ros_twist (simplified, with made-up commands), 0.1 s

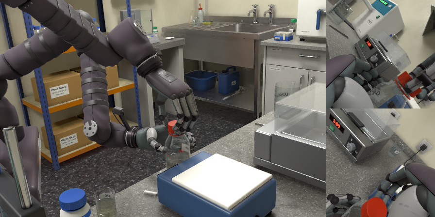R 539 -264 128, 1 1 -100, 66 -75 0, 34, tips 15 14 140, 21 65 141, 4 62 140, -12 57 136, -27 60 121. L 539 -256 68, 15 -99 1, -99 -15 -5, 55, tips 18 -7 140, 21 -77 141, 4 -77 141, -12 -77 136, -27 -71 121. Camera 271 -1021 470, 28 90 -34, 95 -32 -7

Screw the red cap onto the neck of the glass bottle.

right_twist: {linear: {x: -0.007, y: -0.001, z: 0.000}, angular: {x: -0.02, y: 0.00, z: -1.53}}
right_gripper: {position: 0.019}
right_thumb: {thumb_x: 0.000, thumb_y: 0.000, thumb_z: 0.000}
right_index: {index_x: 0.000, index_y: 0.000, index_z: 0.000}
right_middle: {middle_x: 0.000, middle_y: 0.000, middle_z: 0.000}
right_ring: {ring_x: 0.000, ring_y: 0.000, ring_z: 0.000}
right_little: {little_x: 0.000, little_y: 0.000, little_z: 0.000}
left_twist: {linear: {x: 0.000, y: 0.000, z: 0.000}, angular: {x: 0.00, y: 0.00, z: 0.00}}
left_gripper: {position: 0.041}
left_thumb: {thumb_x: 0.000, thumb_y: 0.000, thumb_z: 0.000}
left_index: {index_x: 0.000, index_y: 0.000, index_z: 0.000}
left_middle: {middle_x: 0.000, middle_y: 0.000, middle_z: 0.000}
left_ring: {ring_x: 0.000, ring_y: 0.000, ring_z: 0.000}
left_little: {little_x: 0.000, little_y: 0.000, little_z: 0.000}
